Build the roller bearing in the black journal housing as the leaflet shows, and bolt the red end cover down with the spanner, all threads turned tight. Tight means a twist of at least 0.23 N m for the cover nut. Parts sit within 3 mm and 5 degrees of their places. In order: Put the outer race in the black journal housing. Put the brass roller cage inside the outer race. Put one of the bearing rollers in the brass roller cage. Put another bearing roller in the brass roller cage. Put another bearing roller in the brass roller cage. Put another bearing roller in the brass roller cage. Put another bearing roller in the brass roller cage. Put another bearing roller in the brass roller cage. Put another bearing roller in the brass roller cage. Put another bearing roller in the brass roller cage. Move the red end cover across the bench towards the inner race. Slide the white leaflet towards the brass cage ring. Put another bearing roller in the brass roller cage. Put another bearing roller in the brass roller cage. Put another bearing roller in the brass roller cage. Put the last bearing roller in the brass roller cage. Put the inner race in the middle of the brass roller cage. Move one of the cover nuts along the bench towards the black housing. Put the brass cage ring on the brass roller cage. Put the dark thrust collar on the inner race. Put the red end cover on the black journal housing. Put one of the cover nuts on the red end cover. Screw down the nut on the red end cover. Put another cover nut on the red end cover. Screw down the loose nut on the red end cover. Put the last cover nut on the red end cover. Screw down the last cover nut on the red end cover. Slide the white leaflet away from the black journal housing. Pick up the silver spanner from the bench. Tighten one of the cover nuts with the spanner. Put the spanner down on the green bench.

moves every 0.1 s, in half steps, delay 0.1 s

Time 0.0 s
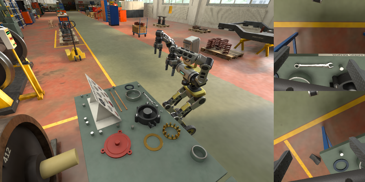C535 R555615581500600500524500403110e596595629 L574630509500600500524500403110e638598486

hold
R500496500 L500496500
R500486500e500486500 L500486500e500486500
R500472500e501470502 L500472500e500470500
R500460500e500460500 L500460500e500460500
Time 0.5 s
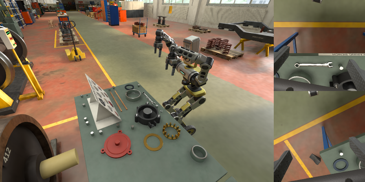C535 R555612581500600500524500403110e596592629 L574626509500600500524500403110e638595486

R500450500e501458493 L500450500e499458503
R500448500e507454487 L500448500e497458504
R500456500e506456495 L500456500e498458501
R500460500e499460503 L500462500e500460500
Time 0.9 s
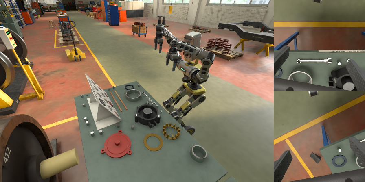C535 R555601581500600500524500403110e597582627 L574615509500600500524500403110e638586487

R498462501e497460504 L500462500e500460500
R500458500e504458498 L500458500e500460500
R502460499e500458500 L500458500e500460500
R500460500e498460501 L500460500e500460500
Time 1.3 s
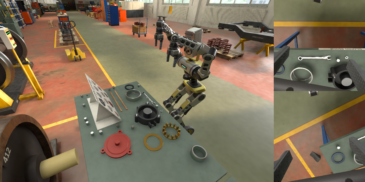C535 R555592581500600500524500403110e597573627 L574606509500600500524500403110e638576487

R498460501e500460500 L500460500e500460500
R500460500e500460500 L500460500e500460500
R502464499e495462507 L500464500e502460499
R500474500e494462514 L500474500e503460496
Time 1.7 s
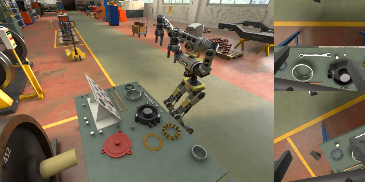C535 R555583581500600500524500403110e596564628 L574598509500600500524500403110e638568487

R498486501e498476510 L500488500e503476496
R500496500
hold
hold
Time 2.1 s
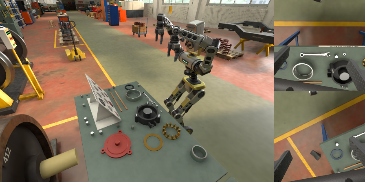C535 R555582581500600500524500403110e596561629 L574596509500600500524500403110e638565486

hold
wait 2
L496502497498502501500
L490504494496502505500
L485508492491504509500
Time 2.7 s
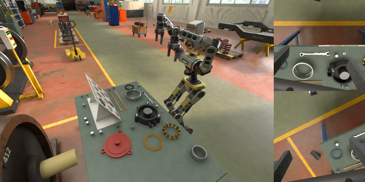C535 R555582581500600500524500403110e596561629 L573597508499600498523499403110e638565486

L480512488488506511500
L477512485486510512500
L470514482483512515500
L464514478478514518500
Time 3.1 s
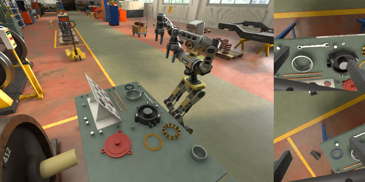C535 R555582581500600500524500403110e596561629 L567600505489599488517490402110e638565486

L459512476474518520500
L454510476472524524500
L450506476470528524500
L444500479466532526500
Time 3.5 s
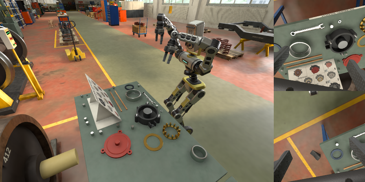C535 R555582581500600500524500403110e596561629 L557602500469591471504471404110e638565485

L439494486463538528500
L434486493461542529500
L431478502460548532500
L430470513458552533500
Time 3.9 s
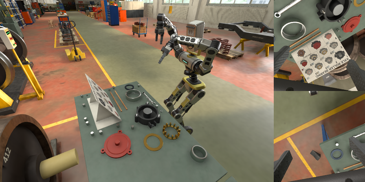C535 R555582581500600500524500403110e596561629 L543599498440570462484443420110e638566483

L433464527456558534500e503506489
L436456542455562534500
L442450554453564535500
L451448568449568537500
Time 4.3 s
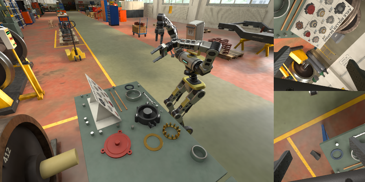C535 R555582581500600500524500403110e596561629 L529590507411540478473414456110e638568480

L466450578448570538500
L486454586446570539500
L504462590444570540500
L521474590442570541500
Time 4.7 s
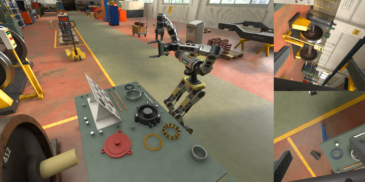C535 R555582581500600500524500403110e596561629 L525580525402511518490401507110e637574473

L540492587440570540500
L555510582435568540500
L569530573433566541500
L575552558434564538500e502532472
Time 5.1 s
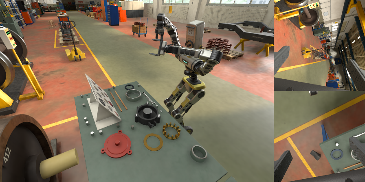C535 R555582581500600499524500403110e596561629 L536582543422504562534419548110e638580467

L580570542433562536500e502532472
L583586525431560533500e502532474
L581598505432558530500e503532476
L576608486433556527500e504530478
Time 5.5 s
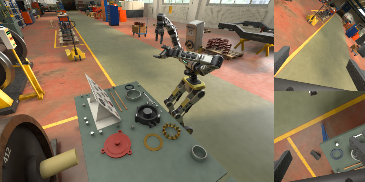C535 R555582581500600500524500403110e596561629 L554600550453527584574461554110e639587461

L571610468434552525500e505530479
L565610451435550522500e508528480
L558606437437546517500e507528483
L548600426439542513500e506524486
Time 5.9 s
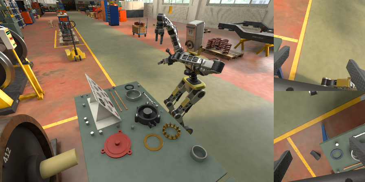C535 R555582581500600499524500403110e596561629 L569624540476562575595498531110e640593457

L540590416442538510500e507522487
L536580412445534506500e508520489
L532570409447530502500e506518490
L528558409451528500500e506518490
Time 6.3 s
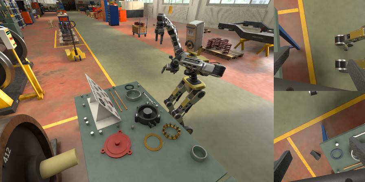C535 R555582581500600500524500403110e596561629 L577642521489587548599511503110e642598454

L522546412454524499500e507516492
L520536420459520499500e506512495
L519528427464516496500e505514493
L515522434469512496500
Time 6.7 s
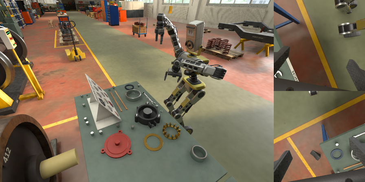C535 R555581581500600500524500403110e596561629 L582651503496598520598507483110e644602452

L514516444473510496500
L512510453478508496500
L509506464483506497500
L505504475487504497500
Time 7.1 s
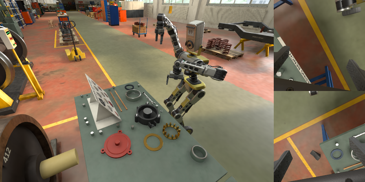C535 R555582581500600500524500403110e596561629 L584653492499600503597501476110e645603451

L504504487
L502502495497500499500
hold
hold
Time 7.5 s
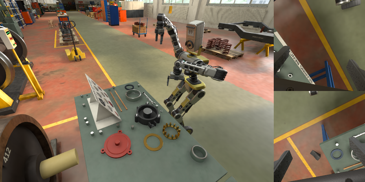C535 R555582581500600500524500403110e596561629 L585654490500600500597500475110e646603451

hold
B500500504
B500500512
B500500521
B500500531
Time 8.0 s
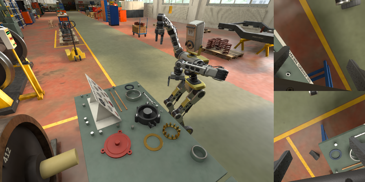C535 R555582577500600500527500404110e595561627 L588654488500600500598500479110e650603451

R499500498 B500500540
L502500499 B500500548
R501500497 B500500556
B500500563
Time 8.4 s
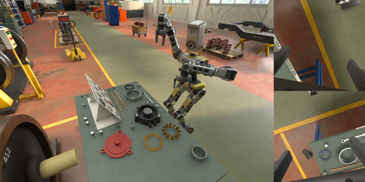C535 R556582562500600500541500409110e588561617 L602654479500600500600500493110e668603452

B500500568
L502500499 B500500572
B500500575
B500500578
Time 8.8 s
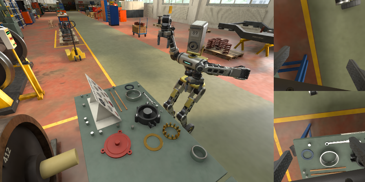C535 R562582541500600500560500420110e581561601 L625654470500600500599500515110e696604457

B500500579
B500500579
B500500577
B500500575
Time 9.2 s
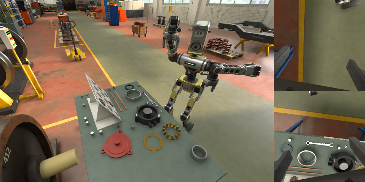C535 R574582519500600500578500437110e578561582 L652654465500600500592500539110e724604471

B500500571
B500500566
B500500560
B500500553
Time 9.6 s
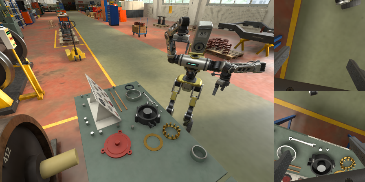C535 R588582504500600500589500454110e578561566 L675654467500600500582500557110e745604487

B500500545
L497500499 B500500537
R498500501 B500500528
B500500519
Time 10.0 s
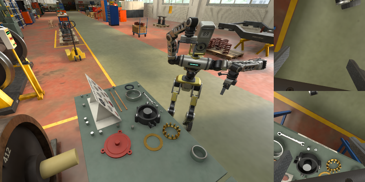C535 R597582496500600500594500465110e580561557 L688654470500600500575500566110e754603498

R498500501 B501500509
R498500501 B504500499
B511500490
B521499482
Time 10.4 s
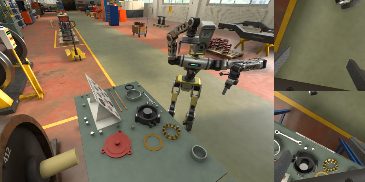C535 R596581494500600499594500465110e579561555 L688654468500600500575500566110e754603496

L498500496 B531499474
R496502497 L495500496 B540499466
B548499460
B555498455
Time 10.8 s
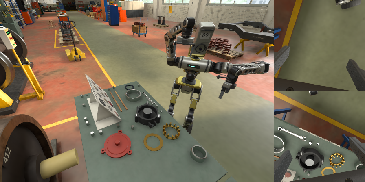C535 R582581485500600499590500456110e571561548 L670654450500600500581500558110e739603471

B560497450
B564497446
L498500501 B566496444
B567496444
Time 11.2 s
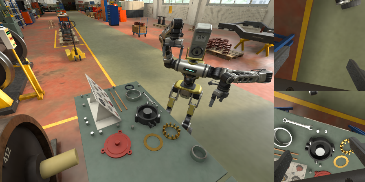C535 R556582473500600500581500442110e556561536 L637654424500600501590500545110e709603433

R498500501 B566497445
B563497447
B559497450
B554497454
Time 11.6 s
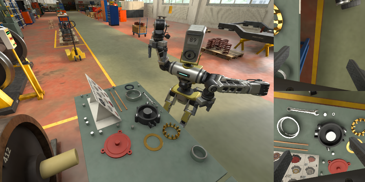C535 R528582465500600500571500429110e539561527 L600654403500600501596500529110e672603401

B548498459
L503500501498500501500 B540499466
B532500474
B522500482
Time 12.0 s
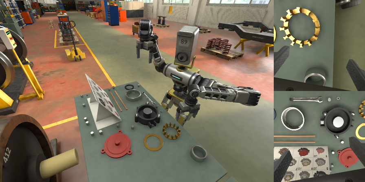C535 R509582462500600500563499422110e527561523 L575654393500600500598500519110e646603383

B512500490
hold
R504498500
hold
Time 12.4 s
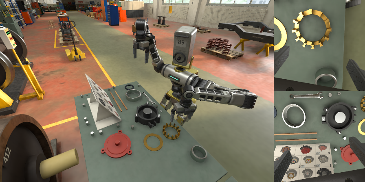C535 R507581462500600499562500421110e525561523 L571654392500600500599500517110e642603381

hold
hold
hold
hold
R499508503500502500478
